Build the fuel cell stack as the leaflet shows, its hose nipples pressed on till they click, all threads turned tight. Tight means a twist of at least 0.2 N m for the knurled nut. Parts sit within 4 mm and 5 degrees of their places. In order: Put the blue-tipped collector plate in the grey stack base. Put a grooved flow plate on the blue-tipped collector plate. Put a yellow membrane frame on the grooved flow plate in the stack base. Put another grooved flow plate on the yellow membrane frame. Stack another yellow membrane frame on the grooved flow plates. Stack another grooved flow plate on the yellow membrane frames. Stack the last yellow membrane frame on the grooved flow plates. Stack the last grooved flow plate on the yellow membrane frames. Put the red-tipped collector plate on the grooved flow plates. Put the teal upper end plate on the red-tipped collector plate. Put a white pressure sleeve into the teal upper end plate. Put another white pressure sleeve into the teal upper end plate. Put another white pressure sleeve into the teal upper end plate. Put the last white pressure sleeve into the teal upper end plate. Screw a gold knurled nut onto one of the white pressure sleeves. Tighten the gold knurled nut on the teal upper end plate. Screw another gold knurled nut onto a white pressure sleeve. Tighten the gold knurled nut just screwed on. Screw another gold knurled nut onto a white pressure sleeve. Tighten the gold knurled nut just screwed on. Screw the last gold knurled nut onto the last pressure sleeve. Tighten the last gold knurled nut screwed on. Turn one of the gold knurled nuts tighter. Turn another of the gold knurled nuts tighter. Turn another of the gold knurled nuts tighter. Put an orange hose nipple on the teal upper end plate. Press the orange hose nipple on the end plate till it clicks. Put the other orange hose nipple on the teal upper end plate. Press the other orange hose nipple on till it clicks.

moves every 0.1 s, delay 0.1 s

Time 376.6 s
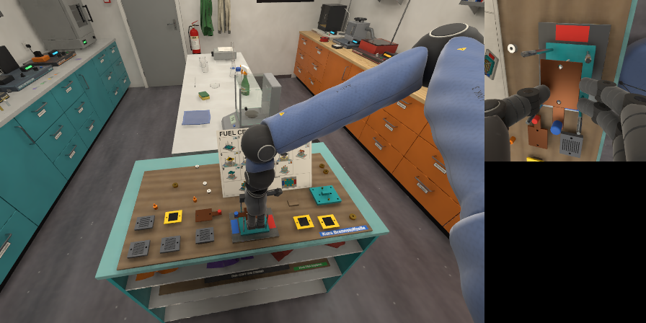C542 R509657353495598518517519403037t500468676i515527677m485527677e606527367 E496542

R499511499
R499515499
R499517499e504515501
R499516499e503514501
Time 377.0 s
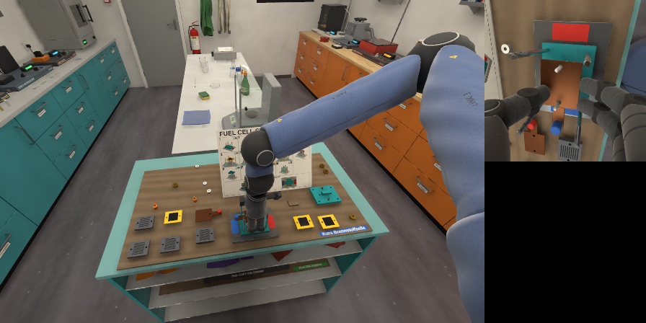C542 R509662353496598518517518403037t500468676i515527677m485527677e605531367 E496542

R499514499e502513501
R499510498e505510500
R499507498e504509500
R499502499e506504499
